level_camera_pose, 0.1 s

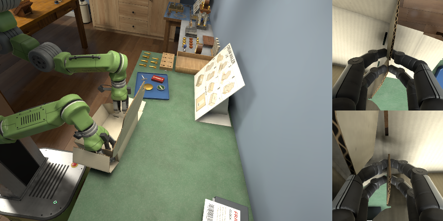R -147 650 372, 36 93 -8, 24 -1 97, 0, tips 18 -5 146, 18 9 146, -18 6 147, -18 -7 145. L -138 626 612, 5 100 -1, -1 1 100, 0, tips 18 7 146, 18 -7 146, -18 -8 146, -18 8 146. Base. Camera 1495, 8 70 71, 99 -12 0
R463663343536593492524499597000t500500500i500500500m500500500r500500500 L465656403505600499499501600000t500500500i500500500m500500500r500500500 B500500500

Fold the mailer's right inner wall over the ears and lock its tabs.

R463665343536593492523499597000t500512495i500482491m500482492r500515492 L467659401505600498507501600000t500490495i500515493m500516492r500484492
